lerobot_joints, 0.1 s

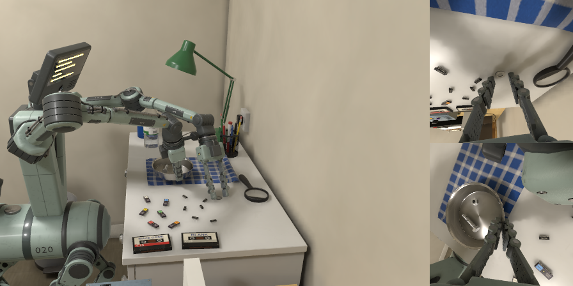R joints -37 131 35 107 135 -53 18, 542 -187 42, 15 39 -91, 24 -90 -35, 4. L joints 103 -20 -110 32 -51 60 -24, 667 -289 23, 17 -47 -86, 94 34 0, 33. Torso joints 214. Camera 417 -1418 641, 18 91 -36, 98 -18 5
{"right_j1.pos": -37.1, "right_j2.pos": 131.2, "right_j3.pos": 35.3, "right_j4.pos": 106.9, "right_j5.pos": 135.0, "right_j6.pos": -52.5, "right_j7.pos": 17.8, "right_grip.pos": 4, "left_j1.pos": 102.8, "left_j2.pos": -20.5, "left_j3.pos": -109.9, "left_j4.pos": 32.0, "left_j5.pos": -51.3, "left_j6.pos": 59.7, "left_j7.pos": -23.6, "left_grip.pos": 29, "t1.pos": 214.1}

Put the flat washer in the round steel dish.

{"right_j1.pos": -37.4, "right_j2.pos": 130.9, "right_j3.pos": 35.5, "right_j4.pos": 106.6, "right_j5.pos": 135.4, "right_j6.pos": -52.8, "right_j7.pos": 17.3, "right_grip.pos": 0, "left_j1.pos": 102.4, "left_j2.pos": -20.9, "left_j3.pos": -110.3, "left_j4.pos": 31.7, "left_j5.pos": -51.7, "left_j6.pos": 59.4, "left_j7.pos": -23.6, "left_grip.pos": 20, "t1.pos": 213.8}
